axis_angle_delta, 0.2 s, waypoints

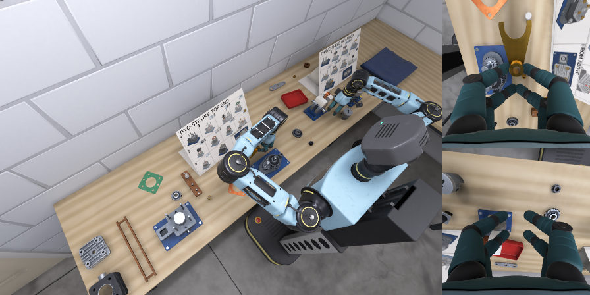R 319 -418 182, 0 0 -100, -8 100 0, 23, tips 19 -20 131, 19 19 131, -19 20 131, -19 -20 131. L 400 57 170, 2 12 -99, 100 -4 1, 15, tips 18 16 130, 19 -15 130, -19 -5 127, -19 6 127. Base. Camera 159 538 1068, 34 -31 -88, -61 -79 4

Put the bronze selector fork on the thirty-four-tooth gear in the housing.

right position: 0.0 0.0 0.0; gripper: 2.3; thumb: 0.0 0.0 0.0; index: 0.0 0.0 0.0; middle: 0.0 0.0 0.0; ring: 0.0 0.0 0.0
left position: -4.2 -7.4 -0.6; rotation: -0.60 0.57 -0.56 0.4; gripper: 0.1; thumb: 0.0 -1.3 -0.5; index: 0.0 2.1 -1.0; middle: 0.0 1.1 -0.6; ring: 0.0 -1.1 -0.6
base: 0.0 0.0 0.0
